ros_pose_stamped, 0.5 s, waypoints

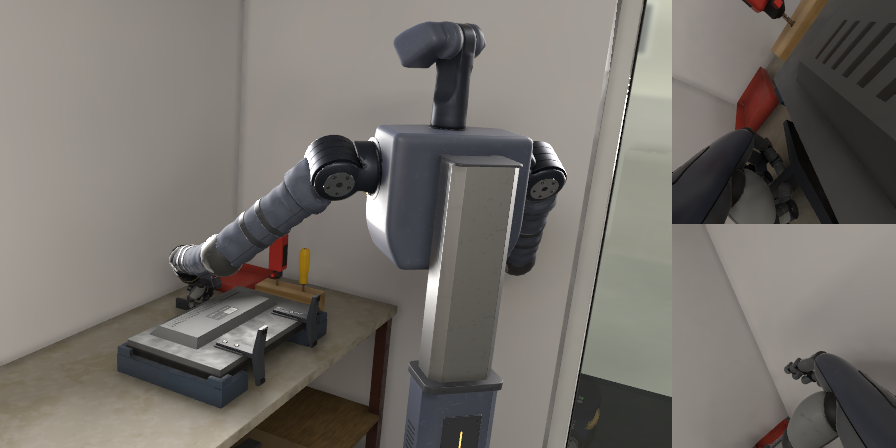R 473 -22 505, 31 86 -40, 93 -20 30, 96, tips 15 -12 123, 21 106 124, 4 106 125, -13 107 122, -28 104 102. L 605 447 13, 23 17 -96, -75 66 -6, 1, tips 18 -34 106, 19 -56 108, 7 -44 70, -10 -40 62, -21 -39 56. Base. Camera -1270 589 794, 93 -26 -27, -25 -97 7
right_pose: {position: {x: 0.4727, y: -0.0224, z: 0.5048}, orientation: {x: -0.594, y: -0.588, z: -0.495, w: 0.238}}
right_gripper: {position: 0.0960}
right_thumb: {thumb_x: 0.0149, thumb_y: -0.0120, thumb_z: 0.1231}
right_index: {index_x: 0.0211, index_y: 0.1056, index_z: 0.1242}
right_middle: {middle_x: 0.0039, middle_y: 0.1063, middle_z: 0.1253}
right_ring: {ring_x: -0.0126, ring_y: 0.1067, ring_z: 0.1216}
right_little: {little_x: -0.0282, little_y: 0.1043, little_z: 0.1022}
left_pose: {position: {x: 0.6046, y: 0.4468, z: 0.0131}, orientation: {x: -0.413, y: 0.899, z: 0.029, w: 0.141}}
left_gripper: {position: 0.0010}
left_thumb: {thumb_x: 0.0179, thumb_y: -0.0339, thumb_z: 0.1063}
left_index: {index_x: 0.0187, index_y: -0.0561, index_z: 0.1079}
left_middle: {middle_x: 0.0066, middle_y: -0.0438, middle_z: 0.0701}
left_ring: {ring_x: -0.0097, ring_y: -0.0400, ring_z: 0.0620}
left_little: {little_x: -0.0207, little_y: -0.0393, little_z: 0.0560}
base: {forward: 0.0000, left: 0.0000, turn_left: 0.000}

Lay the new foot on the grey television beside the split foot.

right_pose: {position: {x: 0.4728, y: -0.0223, z: 0.5117}, orientation: {x: -0.594, y: -0.588, z: -0.495, w: 0.238}}
left_pose: {position: {x: 0.6048, y: 0.4467, z: 0.0193}, orientation: {x: -0.413, y: 0.899, z: 0.029, w: 0.141}}
left_gripper: {position: 0.0000}
left_thumb: {thumb_x: 0.0198, thumb_y: -0.0508, thumb_z: 0.0966}
left_index: {index_x: 0.0226, index_y: -0.0393, index_z: 0.0976}
left_middle: {middle_x: 0.0066, middle_y: -0.0438, middle_z: 0.0652}
left_ring: {ring_x: -0.0096, ring_y: -0.0409, ring_z: 0.0573}
left_little: {little_x: -0.0207, little_y: -0.0393, little_z: 0.0527}
base: {forward: -0.0001, left: 0.0000, turn_left: 0.000}
